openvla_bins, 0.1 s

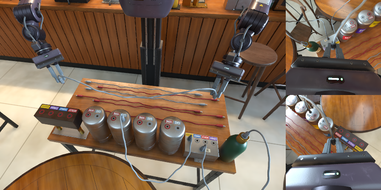R -372 -73 731, 39 88 26, -85 45 -26, 15. L 297 -6 660, -31 91 27, -75 -41 52, 15. Base. Camera 859, -3 -63 -78

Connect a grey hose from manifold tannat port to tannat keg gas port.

132 136 119 123 135 132 1 125 135 118 123 114 125 0 128 128 128
